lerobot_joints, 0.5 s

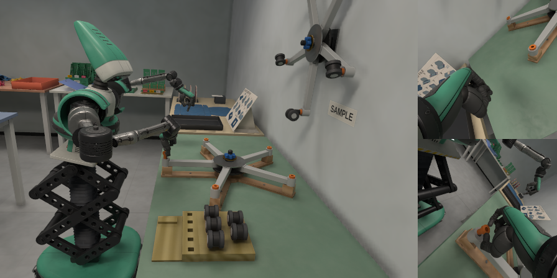R joints 93 71 -83 126 122 -56 -64, 384 -103 108, 11 20 -97, -26 95 17, 9, tips 17 32 106, 17 66 107, 6 45 63, -10 43 56, -22 41 51. L joints 88 95 -59 116 89 -68 17, 481 398 206, 0 -1 -100, -99 10 0, 0, tips 21 -44 80, 18 -48 125, 6 -44 74, -10 -40 66, -22 -39 60. Torso joints 172. Base. Camera 449 -1339 590, 9 95 -31, 100 -8 6
{"right_j1.pos": 92.5, "right_j2.pos": 71.4, "right_j3.pos": -82.9, "right_j4.pos": 126.3, "right_j5.pos": 121.8, "right_j6.pos": -56.2, "right_j7.pos": -64.4, "right_grip.pos": 9, "right_thumb_x.pos": 17.2, "right_thumb_y.pos": 31.9, "right_thumb_z.pos": 105.9, "right_index_x.pos": 17.4, "right_index_y.pos": 66.1, "right_index_z.pos": 107.4, "right_middle_x.pos": 6.2, "right_middle_y.pos": 44.9, "right_middle_z.pos": 62.7, "right_ring_x.pos": -9.8, "right_ring_y.pos": 43.2, "right_ring_z.pos": 56.0, "right_little_x.pos": -22.3, "right_little_y.pos": 41.4, "right_little_z.pos": 50.6, "left_j1.pos": 88.1, "left_j2.pos": 95.5, "left_j3.pos": -59.3, "left_j4.pos": 115.7, "left_j5.pos": 88.6, "left_j6.pos": -68.4, "left_j7.pos": 16.7, "left_grip.pos": 0, "left_thumb_x.pos": 21.3, "left_thumb_y.pos": -43.8, "left_thumb_z.pos": 80.4, "left_index_x.pos": 17.5, "left_index_y.pos": -47.8, "left_index_z.pos": 124.6, "left_middle_x.pos": 6.0, "left_middle_y.pos": -43.6, "left_middle_z.pos": 74.2, "left_ring_x.pos": -9.7, "left_ring_y.pos": -39.8, "left_ring_z.pos": 66.4, "left_little_x.pos": -22.3, "left_little_y.pos": -39.1, "left_little_z.pos": 60.1, "t1.pos": 171.8, "forward.pos": 0.0, "left.pos": 0.0, "turn_left.pos": 0.0}

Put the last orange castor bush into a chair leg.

{"right_j1.pos": 91.1, "right_j2.pos": 71.9, "right_j3.pos": -83.2, "right_j4.pos": 126.5, "right_j5.pos": 121.0, "right_j6.pos": -54.6, "right_j7.pos": -66.2, "right_grip.pos": 0, "right_thumb_x.pos": 17.9, "right_thumb_y.pos": 37.4, "right_thumb_z.pos": 104.0, "right_index_x.pos": 18.7, "right_index_y.pos": 60.2, "right_index_z.pos": 105.7, "right_middle_x.pos": 6.2, "right_middle_y.pos": 44.6, "right_middle_z.pos": 63.2, "right_ring_x.pos": -10.0, "right_ring_y.pos": 42.9, "right_ring_z.pos": 55.8, "right_little_x.pos": -21.1, "right_little_y.pos": 41.6, "right_little_z.pos": 51.6, "left_j1.pos": 88.1, "left_j2.pos": 95.3, "left_j3.pos": -59.3, "left_j4.pos": 115.6, "left_j5.pos": 88.4, "left_j6.pos": -68.5, "left_j7.pos": 16.7, "left_grip.pos": 0, "left_thumb_x.pos": 20.7, "left_thumb_y.pos": -44.6, "left_thumb_z.pos": 80.5, "left_index_x.pos": 17.5, "left_index_y.pos": -47.9, "left_index_z.pos": 124.8, "left_middle_x.pos": 6.6, "left_middle_y.pos": -43.9, "left_middle_z.pos": 74.4, "left_ring_x.pos": -9.7, "left_ring_y.pos": -40.2, "left_ring_z.pos": 66.8, "left_little_x.pos": -22.1, "left_little_y.pos": -38.2, "left_little_z.pos": 60.3, "t1.pos": 171.7, "forward.pos": 0.0, "left.pos": -0.1, "turn_left.pos": 0.0}
